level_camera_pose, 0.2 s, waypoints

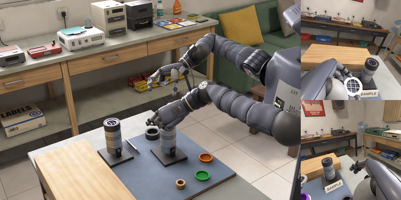R 20 599 1213, -30 73 -62, -95 -18 26, 86, tips 15 -3 125, 23 97 126, 6 97 125, -10 40 66, -21 39 59. L -13 623 1026, -49 70 52, 73 0 69, 28, tips 15 -16 124, 15 -75 125, 6 -44 64, -10 -41 57, -21 -41 52. Camera 814, -2 47 88, 100 5 0
R505650553470573438405482526086t500500500i500500500m500500500r500500500l500500500 L497656506451570552573500569028t500500500i500500500m500500500r500500500l500500500

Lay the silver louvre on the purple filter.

Rm500501500r500499500 L506654511453570554575500566013t501483497i502517497m500499498r499499499
